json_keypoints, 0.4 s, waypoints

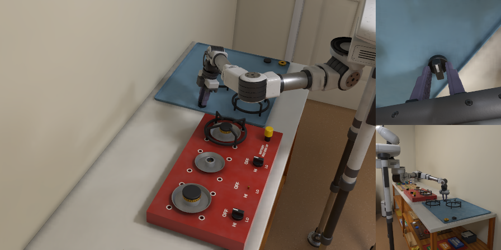R 763 -14 31, 14 13 -98, -68 74 0, 26. Base. Camera 280 1518 1164, 26 -74 -62, -93 -36 4
{"arm": {"points": [746.0, -29.5, 149.0, 778.5, -30.8, 31.2, 747.1, 3.5, 31.4]}, "base": [0.0, 0.0, 0.000]}

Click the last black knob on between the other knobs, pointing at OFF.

{"arm": {"points": [745.8, -29.2, 148.4, 769.6, -21.3, 30.6, 755.7, -6.2, 30.5]}, "base": [-0.2, 0.4, 0.000]}
